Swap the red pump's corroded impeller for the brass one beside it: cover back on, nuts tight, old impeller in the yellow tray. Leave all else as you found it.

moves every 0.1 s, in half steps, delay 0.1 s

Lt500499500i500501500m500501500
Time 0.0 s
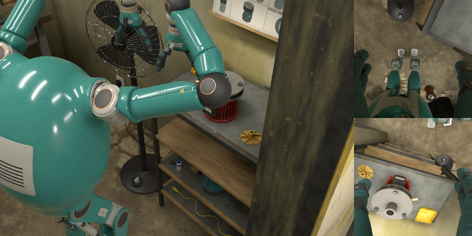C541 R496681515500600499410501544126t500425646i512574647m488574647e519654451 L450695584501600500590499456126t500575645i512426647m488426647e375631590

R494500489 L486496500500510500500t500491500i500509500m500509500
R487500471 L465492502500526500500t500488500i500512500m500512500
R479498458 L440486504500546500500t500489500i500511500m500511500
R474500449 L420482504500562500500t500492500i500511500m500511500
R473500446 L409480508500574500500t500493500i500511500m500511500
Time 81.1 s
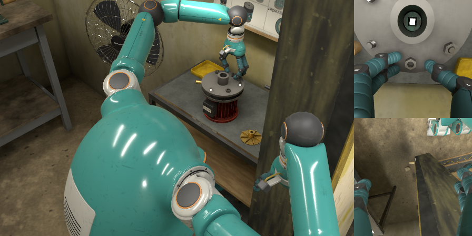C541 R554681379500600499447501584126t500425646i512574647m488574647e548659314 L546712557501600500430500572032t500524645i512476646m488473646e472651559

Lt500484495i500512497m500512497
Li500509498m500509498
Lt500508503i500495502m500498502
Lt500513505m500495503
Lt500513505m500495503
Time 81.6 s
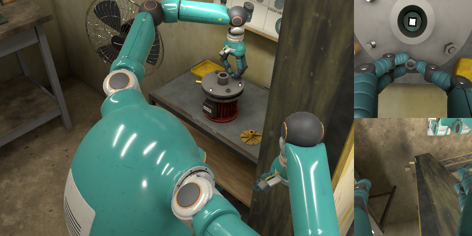C541 R554681379500600499447501584126t500425646i512574647m488574647e548659314 L546712557500600500430500572019t500518644i512483645m488481645e472651559

Lt500505502i500496502
Li500498501
Lm500498501
L500500500m500498501
L500480500
L500458500500506500500t500499500i500501500m500500501e499480492
L496456501500544500500t500493498i500505498m500506498e497480493
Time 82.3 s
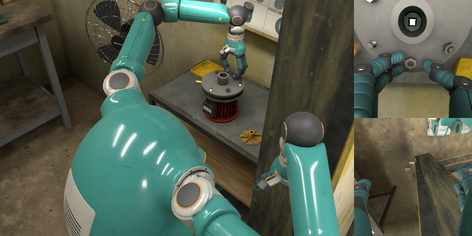C541 R554681379500600499447501584126t500425646i512574647m488574647e548659314 L546709557500600500430500572027t500523646i512479647m488478647e472649559

L491472503500584500500t500488496i500509497m500510496
L489486504498602502500t500499500i500501500m500501499
L489494506498606502500i500497501
L489496506500608500500m500496502
L487498504500608498500i500498501
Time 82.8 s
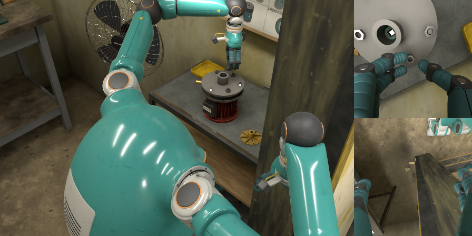C541 R554681379500600499447501584126t500425646i512574647m488574647e548658314 L544703558500600499505501600019t500519645i512482646m488482646e469650560

L487500502498606500500
L489500502500606500500e489504504
L489498504500606500500e489502502
L489498504500606500500e489504504
L487500504498608500500e489506504
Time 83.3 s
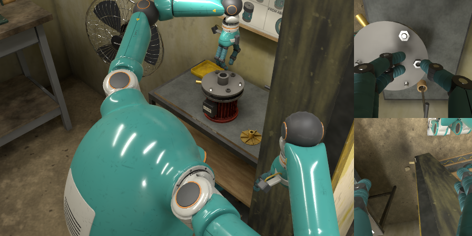C541 R554681379500600499447501584126t500425646i512574647m488574647e548659314 L541702559500600500587500550022t500520645i512481647m488481647e466652561

L487498504498608500500
L489500502500606500500
L489500502500606500500
L489500504498608500500
L489498504498608500500e489502504
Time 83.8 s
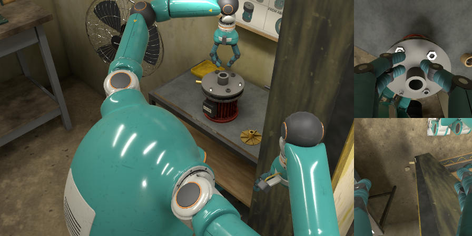C541 R554681379500600499447501584126t500425646i512574647m488574647e548659314 L537702560500600500588500453022t500520645i512481647m488481647e463654562

L489498504500608500500e489500502
L489498502500606500500e489502504
L487500504498608500500
L487498504498608500500
L489500504500606500500
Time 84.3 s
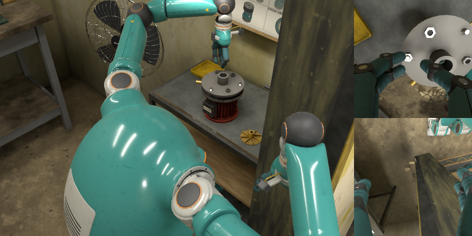C541 R554681379500600499447501584126t500425646i512574647m488574647e548659314 L534702561500600500507500400022t500520645i512481647m488481647e460655563

L489500504500602500500
L491500503498590500500
L493498503498572500500e492498501
L496500501500540500500
hold
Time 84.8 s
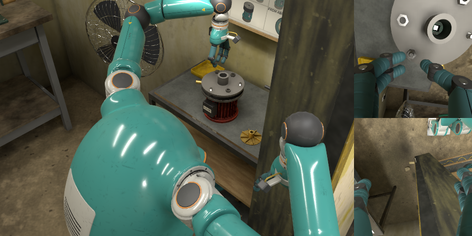C541 R554681379500600499447501584126t500425646i512574647m488574647e548658314 L532701562500600500433500426022t500520645i512481647m488481647e458656563

hold
L500500500
L500502500500504500500
L500508502500522500500
L500518502500542500500
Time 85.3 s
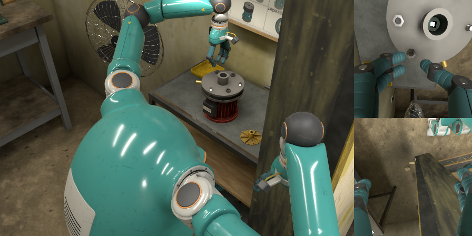C541 R554681379500600499447501584126t500425646i512574647m488574647e548658314 L532702561500600500429500430022t500520645i512481647m488481647e458656564

L500526502500558500500
L497528504500562500500
L498526502498550500500
L500522500498532500500
L500520500500516500500
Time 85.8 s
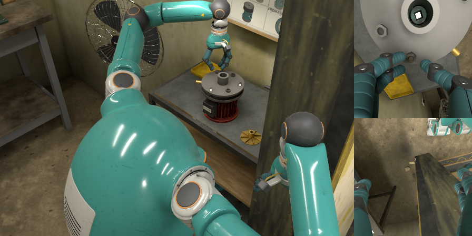C541 R554681379500600499447501584126t500425646i512574647m488574647e548658314 L531709562500600499405500470022t500520645i512481647m488481647e458660565

L500520500t500496500i500504500m500505500
L500512502i500505500
L500504500t500495500i500505500m500506500
Lt500495500i500505500m500505500
Lt500496500i500505500m500505500
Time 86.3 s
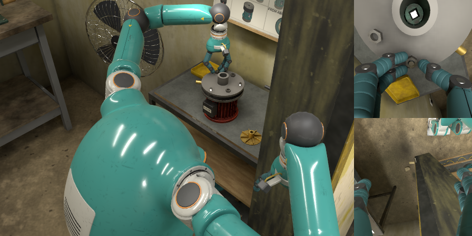C541 R554681379500600499447501585126t500425646i512574647m488574647e548658314 L532711562500600500403500475012t500515645i512485647m488486647e457661565

Lt500495500i500501500m500501500
Lt500498499i500502499m500502499
Lt500495497i500504498m500504498
Lt500493496i500507497m500507497
hold
L500502500500492500500t500496499i500504499m500504499
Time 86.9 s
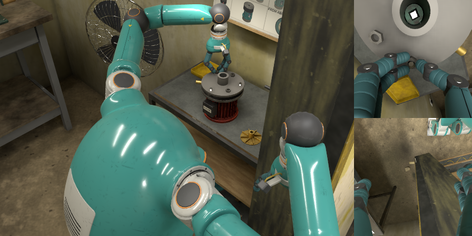C541 R554681379500600499447501584126t500425646i512574647m488574647e548658314 L531712562500600500403500474007t500512644i512488646m488488646e457661565

L500502500500452500500t500497499e500490498
L500502498500408502500i500503499m500503499
L500502498502386502500
L502502498502384500500
L502502498502384500500t500494498i500504499m500504499
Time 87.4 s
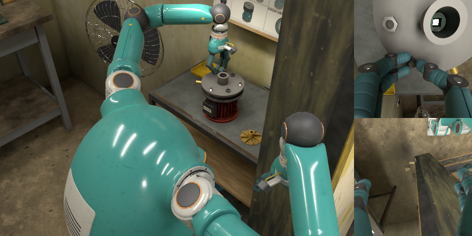C541 R554681379500600499447501584126t500425646i512574647m488574647e548659314 L532712562500600500440500420007t500512645i512488646m488488646e458659564

L502502498500384500500e502492498
L504502501500382500500t500492497i500505498m500506498
L504502501500382500500
L504502503502384500500
L504502503502384500500e507488497
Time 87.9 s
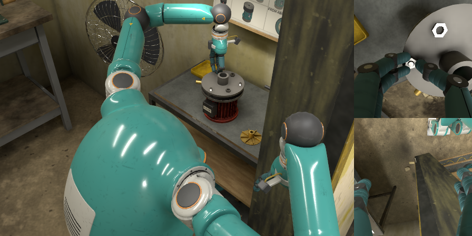C541 R554681379500600499447501584126t500425646i512574647m488574647e548659314 L533712561500600500544500410006t500512645i512488646m488488646e458658564

L504502503502384500500
L501502504500384500500
L501502504500384500500
L501502504502382500500
L501502504502384500500
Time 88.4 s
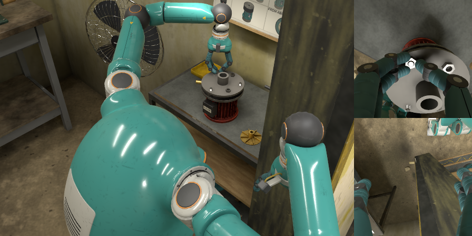C541 R554681379500600499447501584126t500425646i512574647m488574647e548659314 L533711562500600500600500497006t500512645i512488646m488488646e459656564

L499502506500384500500e498492500
L499502506500384500500
L497502504502384500500
L497502504502384500500e498492500
L497502504500384500500
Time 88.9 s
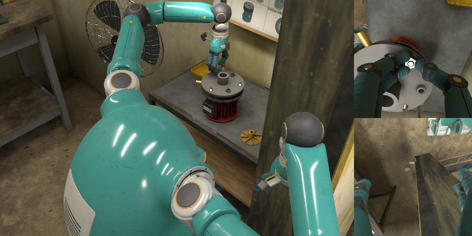C541 R554681379500600499447501584126t500425646i512574647m488574647e548658314 L533711563500600500549500587006t500511645i512488646m488488646e458654563

L495502503500384500500
L496502501500384502500
Re500500502 L496502501502384502500e499488496
L496502499502384500500t500495498i500505499m500505498
L496502499502384500500t500498500i500502500m500502500
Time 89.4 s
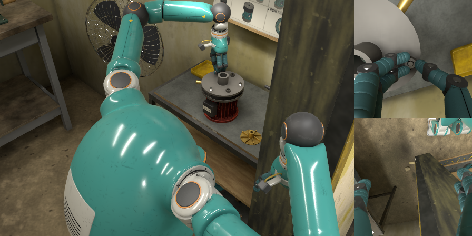C541 R554681379500600499447501585126t500425646i512574647m488574647e548658314 L532711563500600500446500584006t500511645i512487646m488488646e457652562

L498502500500392500500t500501500i500499500m500499500
L500502500500434500500t500502500i500498500m500498500
L500502500500476500500t500503500i500497500m500497500
Lt500504500i500496500m500496500
Li500496500
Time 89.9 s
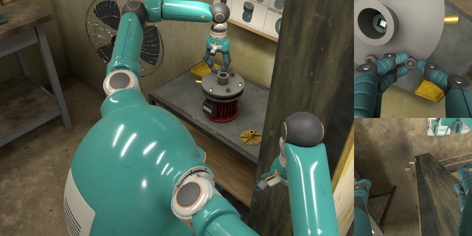C541 R554681379500600499447501585126t500425646i512574647m488574647e548658314 L531712563500600500407500536012t500514645i512485646m488485646e457652562

Lm500497500
L500498500500508500500m500497500
L502492502500548500500i500500499m500498500
L501488504500592500500t500502500i500501500e502496498
L501488506500612500500
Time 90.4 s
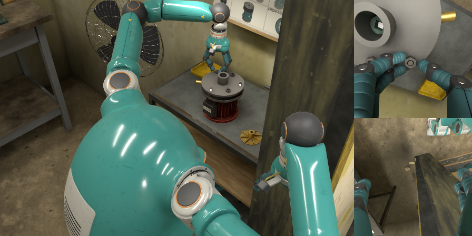C541 R554681379500600499447501585126t500425646i512574647m488574647e548658314 L532710563500600500418500558017t500517645i512482646m488482646e457652562

L503490507498618500500
L503496505498618500500t500501500i500500501
L502500502500616500500i500499500
L502500500500616500500e504504501
L504500499498618500500
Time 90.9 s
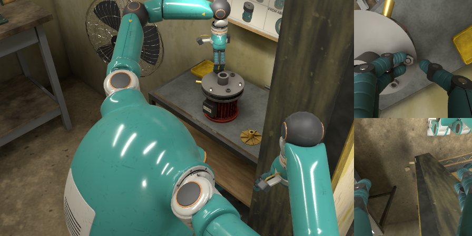C541 R554681379500600499447501584126t500425646i512574647m488574647e548658314 L532709564500600500514500599020t500519645i512482647m488482646e458654563

L504500499498618500500
L502502498500618500500
L500500498500618500500e502502502
L501500496498618500500
L501500496498616500500
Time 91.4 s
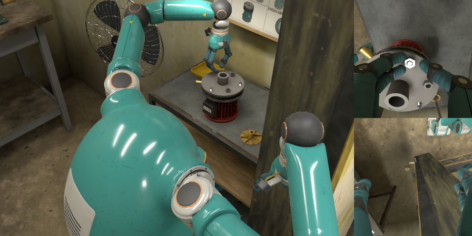C541 R554681379500600499447501585126t500425646i512574647m488574647e548658314 L533709564500600500595500532020t500519645i512482646m488482646e459655563

L501502496498616500500
L501500496498618498500e498502502
L498500498498618498500
L496498497500618500500
L496498497500618500500
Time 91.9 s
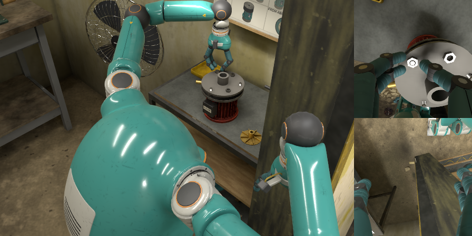C541 R554681379500600499447501585126t500425646i512574647m488574647e548658314 L533709563500600500571500430020t500519645i512482646m488482646e459657564

L496502499498618500500e496502501
L496502499498616500500
L499504496500616500500
L499508494500618500500
L498512498498616500500e498506502
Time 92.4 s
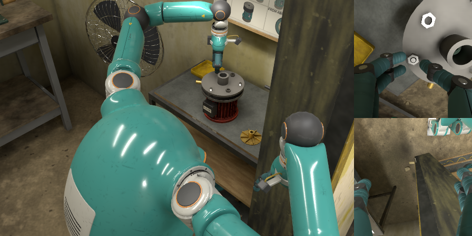C541 R554681379500600499447501585126t500425646i512574647m488574647e548658314 L532709562500600500470500405020t500519645i512482646m488482646e458659564

L498514500498610500500t500497500i500503500m500504500e496504501
L498510502498568500500t500496500i500504500
L498504500500524500500i500504500m500504500
L500500500500504500500t500496500i500504500m500504500
Lt500496500i500499500m500504500
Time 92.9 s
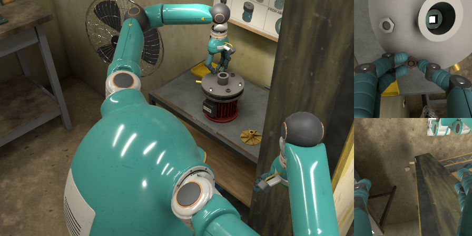C541 R554681379500600499447501584126t500425646i512574647m488574647e548658314 L531711562500600500419500442013t500515645i512485646m488485646e457660564

Lm500505500
Lt500501500m500505500
Lm500505500
Lm500506500
Lm500507499
Lm500502499
Lt500496499i500503500m500504498
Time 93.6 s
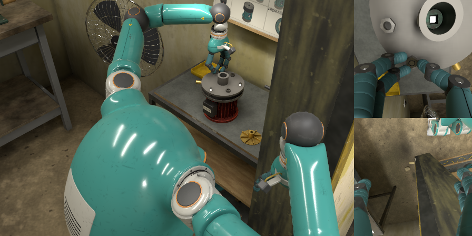C541 R554681379500600499447501585126t500425646i512574647m488574647e548658314 L532711562500600500419500441011t500515645i512483646m488490647e458659564

Lt500493498i500505499m500506497
Lt500492497i500506498m500508497
L500502498500492500500
L500502498500454500500t500493497i500505498m500509497
L502502498500414500500
L503500496500394500500
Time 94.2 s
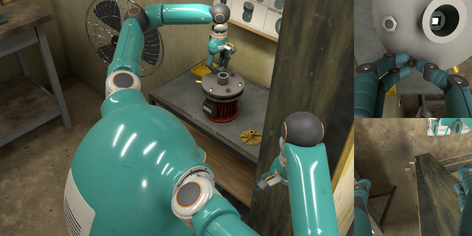C541 R554681379500600499447501584126t500425646i512574647m488574647e548658314 L532711562500600500435500424007t500512645i512486646m488491647e458659564

L505500497500390500500
L504502499502390500500e507488497
L504502499502392500500
L504500501500392500500
L506500503500390500500
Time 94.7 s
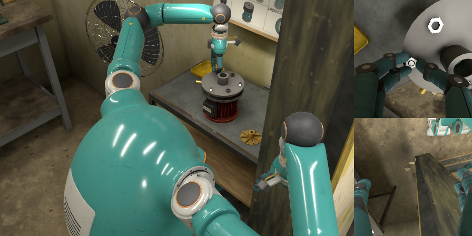C541 R553681379500600499447501585126t500425646i512574647m488574647e548658314 L532711561500600500530500405007t500512645i512486646m488491647e458658564

L506500503502388500500
L504500503502390500500
L503502505502390500500e500490498
L503502507502392500500
L501500506502390500500
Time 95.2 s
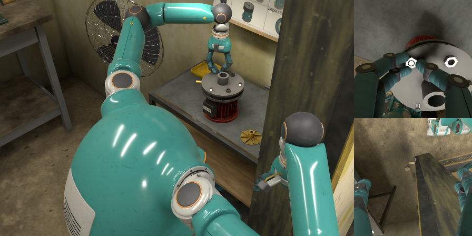C541 R553681379500600499447501585126t500425646i512574647m488574647e548658314 L533711562500600500597500477007t500512645i512486646m488491647e459656564

L501502506502390500500
L501502506502390500500
L499500506502390500500e496490499
L497502506502390500500
L497502506502390500500
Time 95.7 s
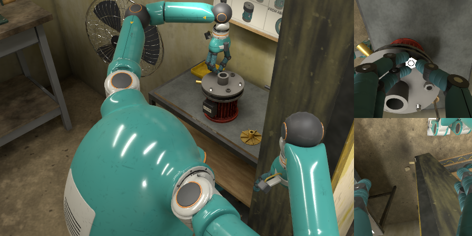C541 R554681379500600499447501585126t500425646i512574647m488574647e548658314 L533711563500600500570500571007t500512645i512486646m488491647e459655563

L495502505500390500500
L495502505500390500500e494492499
Re504504501 L495502503502392500500
L496502501502390502500
L494502501500390502500e501492496
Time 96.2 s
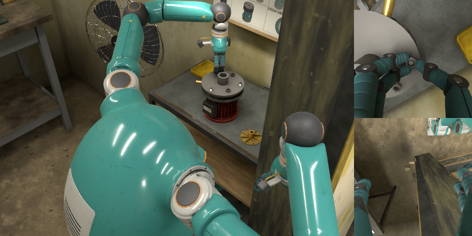C541 R554681379500600499446501584126t500425646i512574647m488574647e548659314 L532711563500600500476500597006t500512644i512486646m488491647e458654563

L494502501502390500500t500495498i500503499m500506497
L494502499502390500500t500498499i500501499m500502499
L496502499500398500500t500501500i500499500m500499500
L498502500500438502500t500503500i500498500m500498500
L498502500500478502500t500504500i500497500m500497500
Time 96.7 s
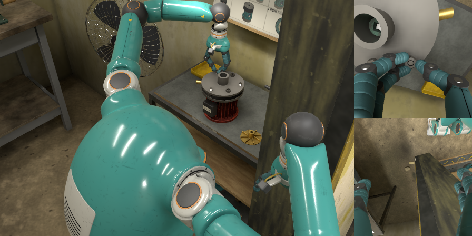C541 R554681379500600499447501584126t500425646i512574647m488574647e548659314 L532711563500600500406500535009t500513644i512485645m488489647e457652562

L498502500500496500500t500504500i500496500m500497500
Lt500502500m500497500
L500500500i500497500
L502498500500508500500i500499500m500498500
L502492500500548500500
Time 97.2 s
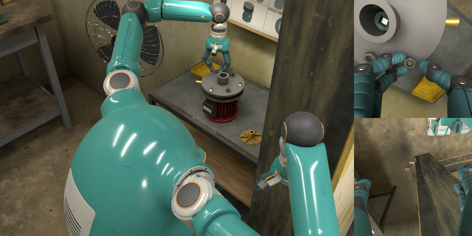C541 R554681379500600499447501584126t500425646i512574647m488574647e548659314 L531711563500600500405500532016t500516644i512481646m488485647e457652562

L502488502500592500500i500503500m500499500e502496498
L501488506498612500500t500501500m500497499
L503488509498618500500m500496499
L503496507500618500500t500502501i500500501m500497500
L504500503500616500500m500499500
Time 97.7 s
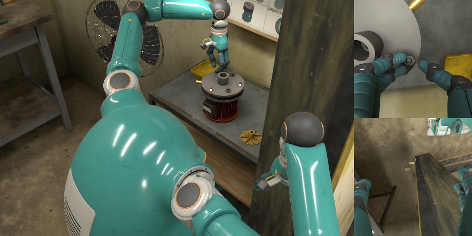C541 R554681379500600499447501584126t500425646i512574647m488574647e548659314 L532708564500600500466500594018t500517644i512483646m488482646e458653563

L502500498498616500500e504504501
L502500498498616500500t500501500
L502500498500616500500
L502500498500616500500
L502500498498616500500e502502500
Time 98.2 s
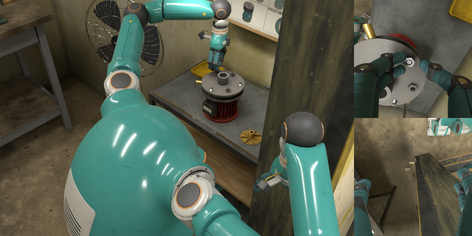C541 R554681379500600499447501585126t500425646i512574647m488574647e548659314 L533708564500600500568500574020t500519645i512482647m488481647e459655563

L502500498498618500500
L501500496498618500500
L501502496498616500500
L501500496498616498500e498502502
L499500496500616498500
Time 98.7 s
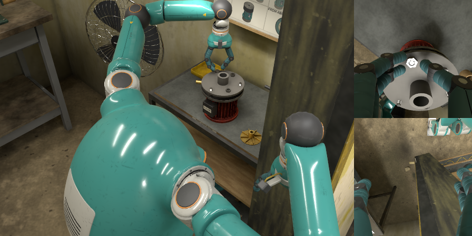C541 R554681379500600499447501584126t500425646i512574647m488574647e548658314 L533708563500600499596500473020t500519645i512482647m488481647e459656563

L496500497500616500500
L496500499498618500500
L496500499498616500500
L498500500500616500500e500498500
L499504496500618500500
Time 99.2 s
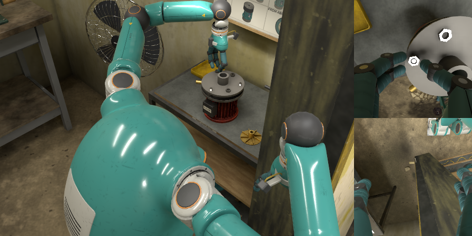C541 R554681379500600499447501584126t500425646i512574647m488574647e548659314 L532708563500600500521500402020t500519645i512482647m488481647e458658564

L499508494498618500500
L497514495498616500500
L498514500498608500500t500497500i500504500m500504500
L498508502498568500500t500496500i500505500m500505500
L500504500500524500500t500496500i500505500m500505500
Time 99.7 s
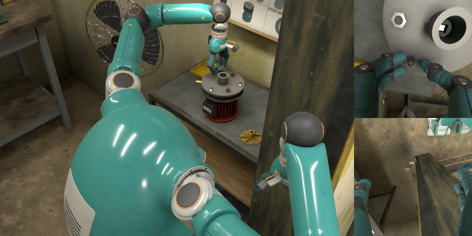C541 R554681379500600499447501584126t500425646i512574647m488574647e548659314 L532711562500600500426500432017t500518645i512484647m488483647e458660565

Lt500496500i500500499m500505500
L500500500500500500500t500496500i500499500m500505500
Lt500496500m500500499
Lt500499500i500502500m500502499
Lt500497498i500505498m500504498
Lt500494497i500507498m500507498
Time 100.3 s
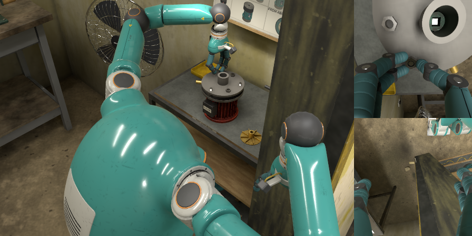C541 R554681379500600499447501584126t500425646i512574647m488574647e548659314 L532711562500600500424500436009t500513645i512486646m488487646e458660565

hold
L500500500500492500500t500495498i500504499m500504499
L500500498500452500500e500490498
L502500498502408500500
L502500498502388500500
L502500498500386500500
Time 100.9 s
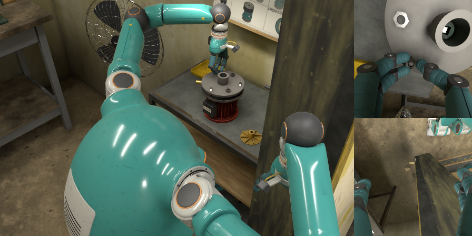C541 R554681379500600499447501585126t500425646i512574647m488574647e548659314 L532711562500600500460500408008t500513645i512487646m488488646e458659564

L504500501500384500500t500494497i500504498m500505498
L504500501502384500500t500493497i500505498m500506498e507488497
L504500501502384500500
L504500503500384500500
L503500505500382500500
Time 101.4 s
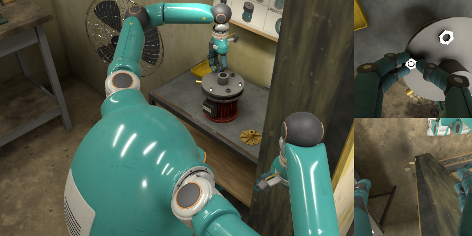C541 R554681379500600499447501584126t500425646i512574647m488574647e549659314 L533711562500600500563500422007t500512645i512487646m488488646e459657564

L501500504502384500500
L501500504502384500500
L501500504502382500500e500490498
L501500504502382500500
L499500504500384500500
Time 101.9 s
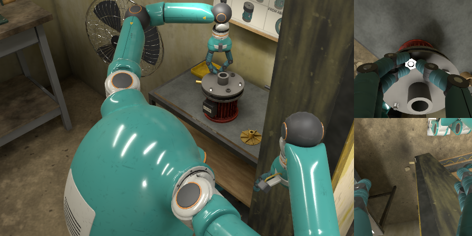C541 R554681379500600499447501584126t500425646i512574647m488574647e548659314 L533711562500600500598500520007t500512645i512487646m488488646e459656563

L499500504500386500500
L497500504502384500500e498492500
L497500504502382500500
L497500504500384500500
L496500501500384500500e498492500
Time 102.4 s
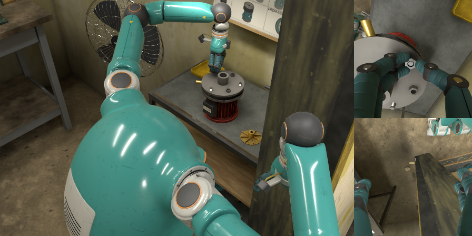C541 R554681379500600499447501584126t500425646i512574647m488574647e548658314 L533711563500600500527500596007t500512644i512487646m488488647e458655563

L496500501502384502500
L496500501502384502500
Re500500502 L496500499500384500500t500495498m500505498e496490497
L496500499500382500500t500499500i500501500m500502500
L498500500502392500500t500501500i500499500m500499500
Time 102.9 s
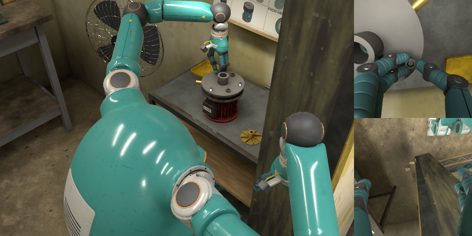C541 R554681379500600499447501585126t500425646i512574647m488574647e548658314 L532711563500600500427500569007t500512644i512487646m488488647e457652562

L498500500502432500500t500502500i500498500m500498500
L500502500500476500500t500504500i500497500m500497500
Lt500504500i500497500m500497500
Li500497500m500497500
L500498500500508500500
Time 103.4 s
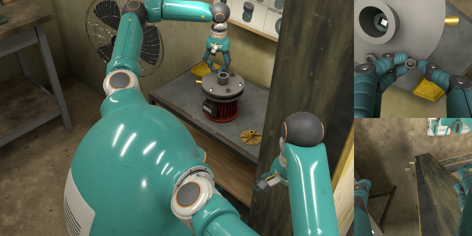C541 R554681379500600499447501585126t500425646i512574647m488574647e548658314 L531711563500600500406500534015t500516645i512483646m488484647e457652562

L500492500500548500500
L502486502498592500500
L503486507498612500500t500501500i500501500m500499500e502498498
L503490509500618500500
L501494506500618500500t500502500i500501500
